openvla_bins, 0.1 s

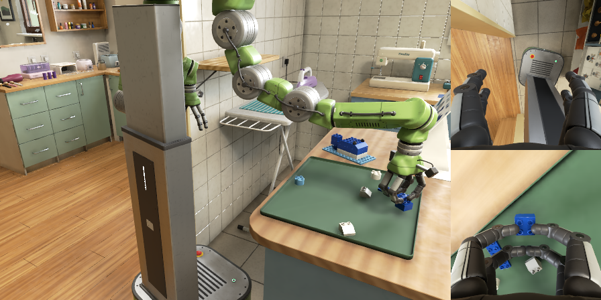R 500 143 976, 2 93 38, -93 15 -33, 16, tips 19 -17 131, 18 16 131, -18 6 126, -18 -7 126. L -158 -120 1546, 1 92 38, 80 22 -55, 126, tips 18 74 147, 18 -74 147, -18 -74 147, -18 74 147. Base. Camera 549, -1 -93 -38

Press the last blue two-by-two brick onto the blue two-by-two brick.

127 117 142 128 126 129 3 128 127 128 128 129 128 128 129 128 128 127 128 128 128 128 128 128 128 255 128 128 128 128 128 128 128 128 128 128 128 128 128 128 128
